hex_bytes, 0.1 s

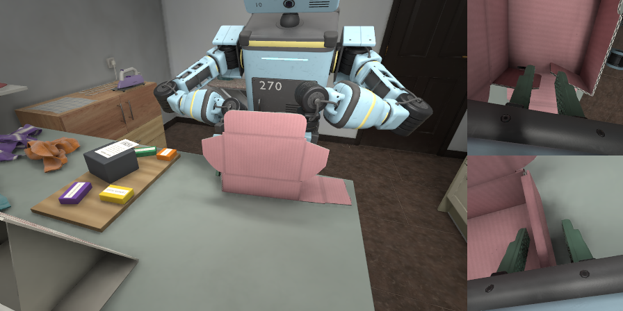R -25 425 634, -13 82 -55, -97 0 23, 45. L 178 376 604, -9 100 1, 29 2 96, 29. Base. Camera 1305, 0 49 87, 100 1 0

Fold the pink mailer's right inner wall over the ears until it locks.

8008008008008008009847A78037C97D784B764FFF800800800
